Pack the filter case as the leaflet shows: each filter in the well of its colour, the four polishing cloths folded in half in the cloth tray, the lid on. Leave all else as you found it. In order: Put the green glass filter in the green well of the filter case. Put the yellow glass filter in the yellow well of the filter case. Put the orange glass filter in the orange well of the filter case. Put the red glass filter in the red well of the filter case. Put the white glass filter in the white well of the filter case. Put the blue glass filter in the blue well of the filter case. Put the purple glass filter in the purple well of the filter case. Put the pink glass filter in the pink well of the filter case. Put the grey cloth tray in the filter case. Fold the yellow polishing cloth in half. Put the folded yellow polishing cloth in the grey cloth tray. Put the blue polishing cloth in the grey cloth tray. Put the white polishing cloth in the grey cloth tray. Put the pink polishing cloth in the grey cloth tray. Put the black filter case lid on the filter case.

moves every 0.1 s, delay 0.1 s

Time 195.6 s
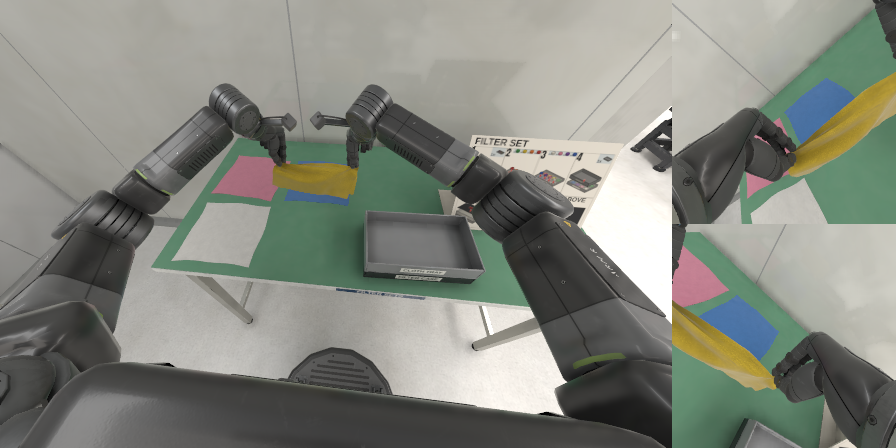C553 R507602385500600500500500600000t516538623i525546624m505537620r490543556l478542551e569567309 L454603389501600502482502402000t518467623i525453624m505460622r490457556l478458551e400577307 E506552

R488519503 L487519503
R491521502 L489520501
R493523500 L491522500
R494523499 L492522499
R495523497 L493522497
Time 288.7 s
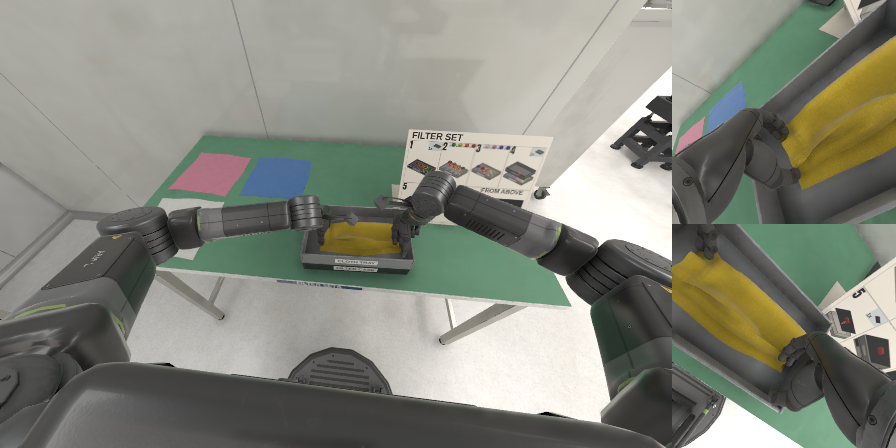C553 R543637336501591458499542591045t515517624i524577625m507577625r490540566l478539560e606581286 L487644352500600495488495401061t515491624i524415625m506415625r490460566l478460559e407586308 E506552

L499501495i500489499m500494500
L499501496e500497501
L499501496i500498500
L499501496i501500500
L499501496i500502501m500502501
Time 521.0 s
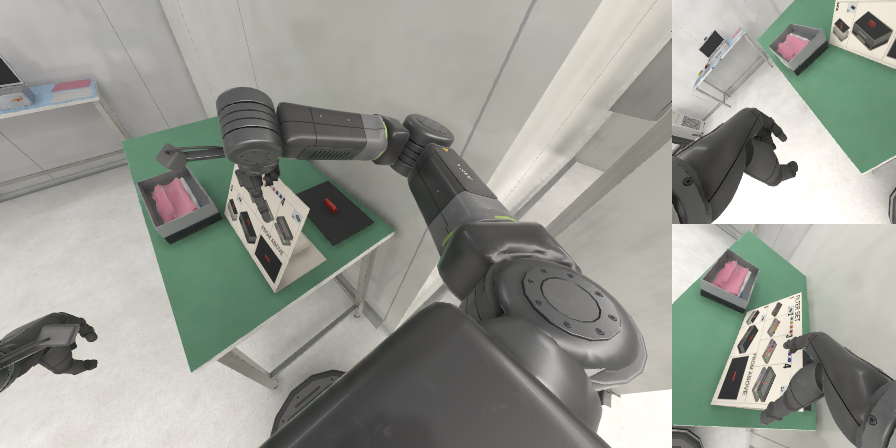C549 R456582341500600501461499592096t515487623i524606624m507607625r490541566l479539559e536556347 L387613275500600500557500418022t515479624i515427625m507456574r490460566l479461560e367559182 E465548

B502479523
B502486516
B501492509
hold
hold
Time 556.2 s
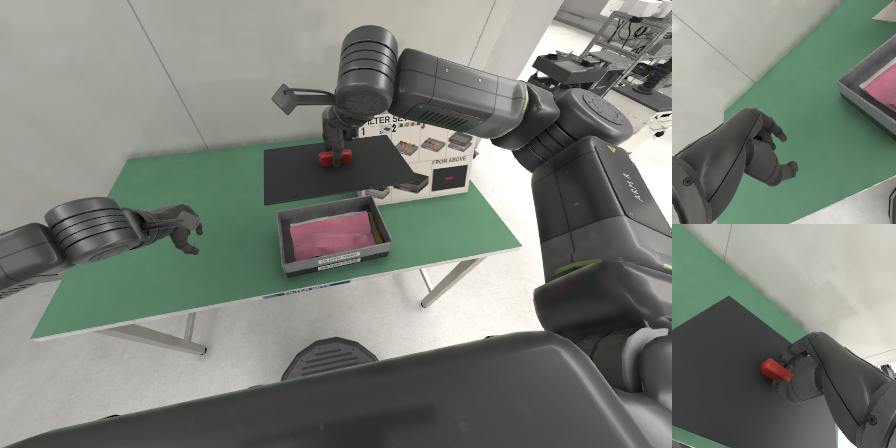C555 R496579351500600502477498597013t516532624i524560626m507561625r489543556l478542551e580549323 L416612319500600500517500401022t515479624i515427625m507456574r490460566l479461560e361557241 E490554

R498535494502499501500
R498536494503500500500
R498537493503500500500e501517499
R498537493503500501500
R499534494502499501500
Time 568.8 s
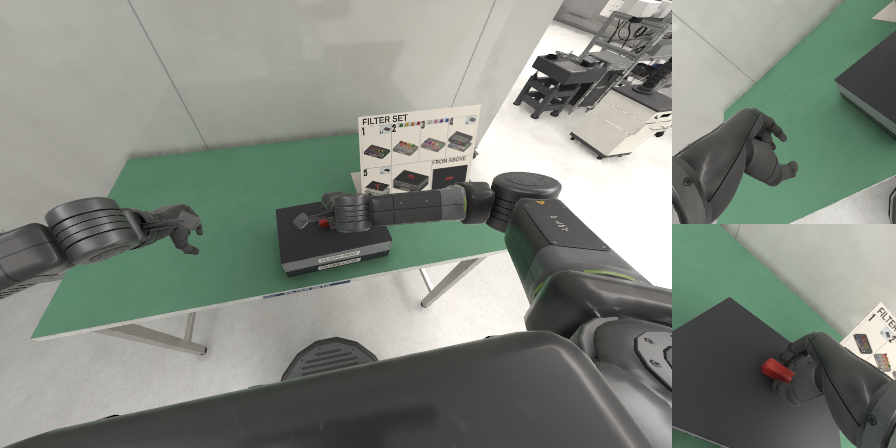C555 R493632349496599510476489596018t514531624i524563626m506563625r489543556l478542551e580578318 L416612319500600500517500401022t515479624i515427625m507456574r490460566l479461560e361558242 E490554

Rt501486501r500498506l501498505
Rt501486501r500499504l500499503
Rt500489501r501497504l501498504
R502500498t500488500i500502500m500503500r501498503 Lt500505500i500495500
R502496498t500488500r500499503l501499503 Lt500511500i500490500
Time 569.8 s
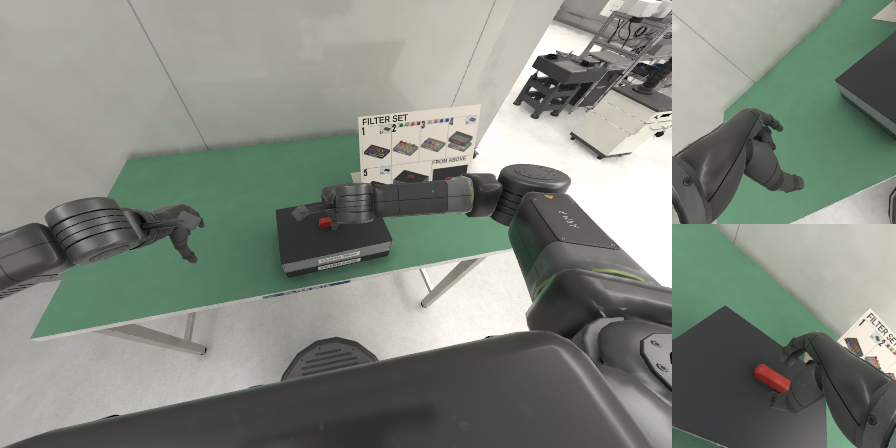C555 R494625348496599510476490596050t515511624i524576625m506576625r490539565l479539559e581575319 L416612319500600500517500401055t515501624i515404626m507456574r490460566l479461560e361557242 E490554

R525474494498500499500t500486500i500517500m500517500
R532475492497500499500t500484500i500514501m500517500
R537477490497500499500t500486499i500513499m500514500
R538477490497500499500i500508499m500509500e536482482
R538477490497500499500e534480480
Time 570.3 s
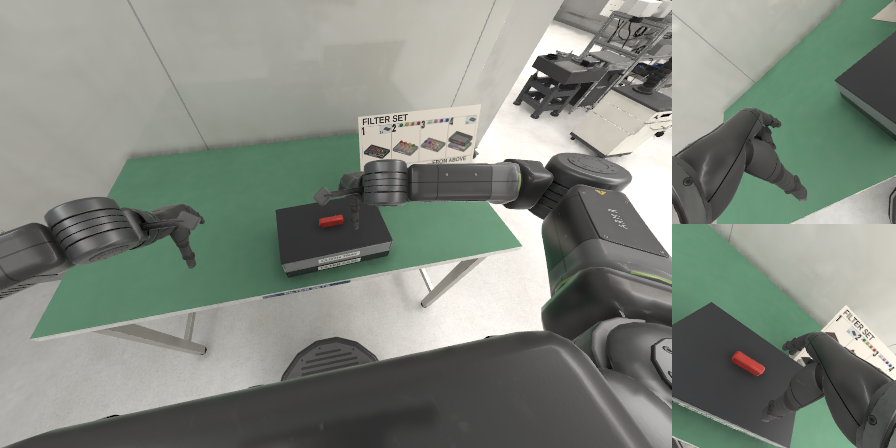C555 R507612345498600506476493597096t515489623i524603625m506604626r490540566l479539560e593567315 L416612319500600500517500401072t515512623i515395624m507456574r490460566l479461560e361557242 E490554

R537477490497500499500e533480478
R537478490497500499500
R536479491497500499500
R533480492497500499500
R528483493498500499500
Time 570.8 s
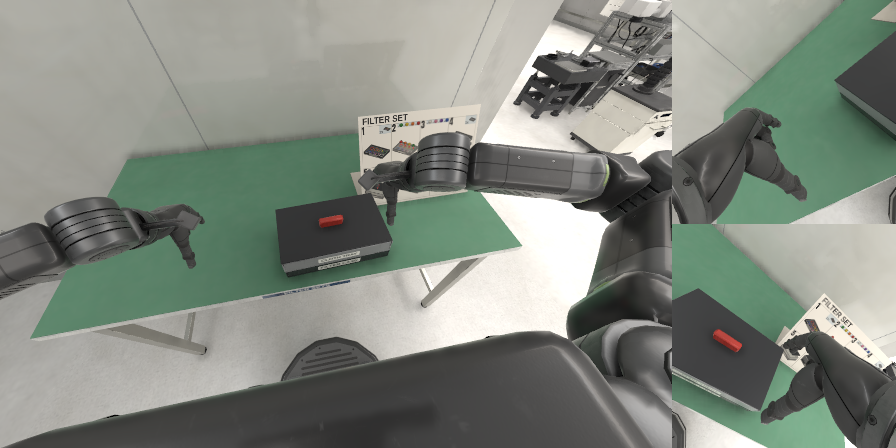C555 R526601340499600501475498597096t515488623i524606624m506606626r490540566l479539560e609558304 L416611319500600500517500401072t515512623i515395624m507456574r490460566l479461560e361557242 E490554

R519488495
R512493497499500499500
R505497499
hold
hold
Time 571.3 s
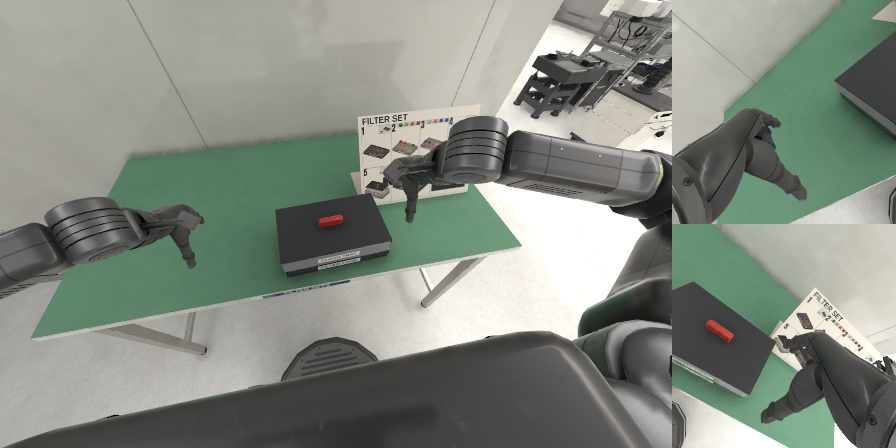C555 R533597338500600500475500597096t515488623i524606624m506606626r490540566l479539560e616555296 L416611319500600500517500401072t515512623i515395624m507456574r490460566l479461560e361557242 E490554

hold
hold
R500500500
hold
hold
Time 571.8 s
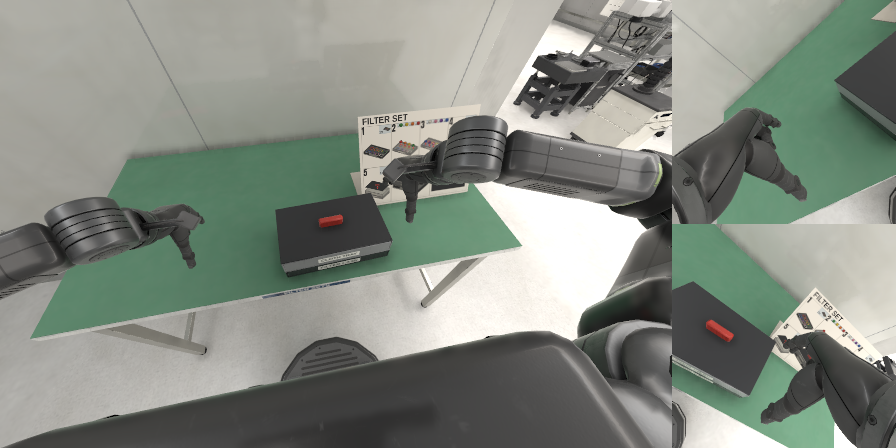C555 R533597338500600500475501597096t515488623i524606624m506606626r490540566l479539560e616555296 L416611319500600500517500401072t515512623i515395624m507456574r490460566l479461560e361557242 E490554

R500500500
hold
hold
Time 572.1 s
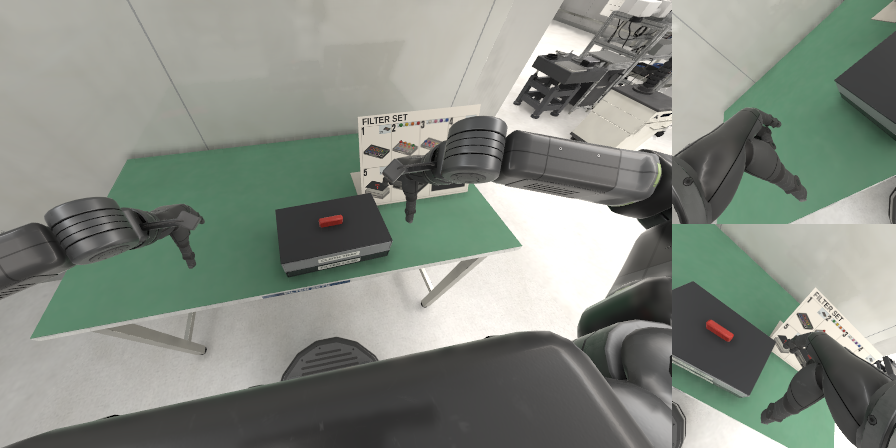C555 R533597338500600500475501597096t515488623i524606624m506606626r490540566l479539560e616555296 L416611319500600500517500401072t515512623i515395624m507456574r490460566l479461560e361557242 E490554

hold
hold
hold
hold
hold
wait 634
done
